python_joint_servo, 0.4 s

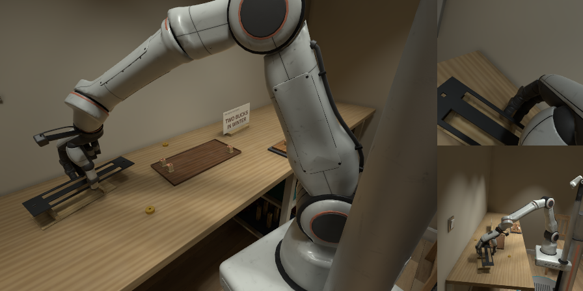R joints -39 18 100 -32 31 27, 588 406 876, 2 1 -100, 93 37 2, 78, tips 22 16 177, 34 115 178, 9 115 178, -14 60 80, -31 60 72. Torso joints 376. Base. Camera -101 355 1264, 75 -48 -46, -54 -84 -2
arm.servo_j([-0.685, 0.306, 1.750, -0.551, 0.547, 0.473])
arm.gripper.move(0.078)
arm.move_thumb(0.022, 0.016, 0.177)
arm.move_index(0.034, 0.115, 0.178)
arm.move_middle(0.009, 0.115, 0.178)
arm.move_ring(-0.014, 0.060, 0.080)
arm.move_little(-0.031, 0.060, 0.072)
torso.move(0.376)
base.move(0.000, 0.000, 0.000)

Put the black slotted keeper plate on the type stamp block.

arm.servo_j([-0.573, 0.150, 1.935, -0.448, 0.489, 0.336])
arm.gripper.move(0.063)
arm.move_thumb(0.022, 0.024, 0.177)
arm.move_index(0.034, 0.112, 0.178)
arm.move_middle(0.009, 0.111, 0.177)
arm.move_ring(-0.015, 0.061, 0.080)
